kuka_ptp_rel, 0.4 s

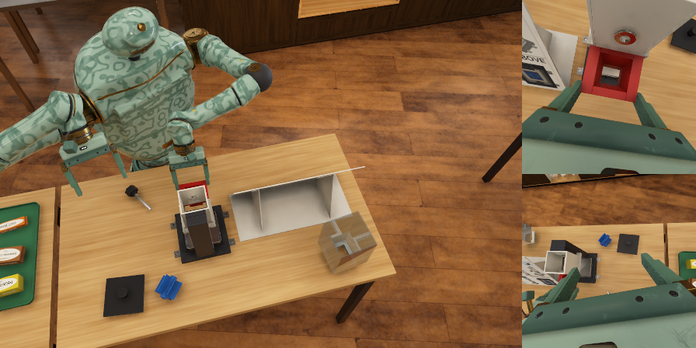R joints 150 70 -91 133 -129 132 -152, 389 -317 1202, 55 -15 -82, -27 -96 -1, 110. L joints 111 7 -100 116 93 -86 108, 419 -76 964, 40 -24 -88, -52 -85 -1, 91. Torso joints 274. Base. Camera 1088 -404 2109, -39 38 -84, 69 73 1

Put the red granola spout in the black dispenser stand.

R: PTP_REL {A1 0.03, A2 0.13, A3 -0.01, A4 0.02, A5 -0.01, A6 0.00, A7 -0.09}
L: PTP_REL {A1 0.26, A2 -0.96, A3 -0.13, A4 -0.77, A5 0.47, A6 -0.37, A7 1.15}
L: GRIP(81.1)
